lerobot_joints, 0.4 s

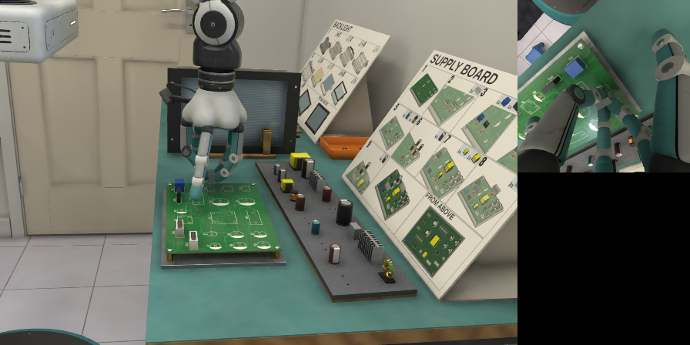R joints 16 34 130 1 16 -17, 437 -105 52, -1 0 -100, 100 0 -1, 7, tips 0 -11 146, 89 -29 145, 7 10 146, -7 10 146, -100 -33 140. Torso joints 746. Base. Camera 366 -926 376, 17 92 -36, 99 -16 7
{"j1.pos": 16.3, "j2.pos": 33.8, "j3.pos": 129.8, "j4.pos": 1.3, "j5.pos": 16.2, "j6.pos": -17.4, "grip.pos": 5, "thumb_x.pos": 0.0, "thumb_y.pos": -11.3, "thumb_z.pos": 146.2, "index_x.pos": 89.5, "index_y.pos": -29.1, "index_z.pos": 145.1, "middle_x.pos": 6.6, "middle_y.pos": 9.7, "middle_z.pos": 145.8, "ring_x.pos": -6.5, "ring_y.pos": 9.7, "ring_z.pos": 146.1, "little_x.pos": -100.3, "little_y.pos": -32.5, "little_z.pos": 139.8, "t1.pos": 745.7, "forward.pos": 0.0, "left.pos": 0.0, "turn_left.pos": 0.0}

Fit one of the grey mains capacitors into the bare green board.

{"j1.pos": 16.5, "j2.pos": 34.1, "j3.pos": 129.6, "j4.pos": 1.7, "j5.pos": 16.2, "j6.pos": -18.0, "grip.pos": 0, "thumb_x.pos": 0.0, "thumb_y.pos": 8.5, "thumb_z.pos": 132.0, "index_x.pos": 89.1, "index_y.pos": -29.0, "index_z.pos": 145.3, "middle_x.pos": -1.4, "middle_y.pos": -6.3, "middle_z.pos": 134.8, "ring_x.pos": 1.5, "ring_y.pos": -7.2, "ring_z.pos": 134.1, "little_x.pos": -100.1, "little_y.pos": -32.3, "little_z.pos": 140.2, "t1.pos": 745.7, "forward.pos": 0.0, "left.pos": 0.0, "turn_left.pos": 0.0}
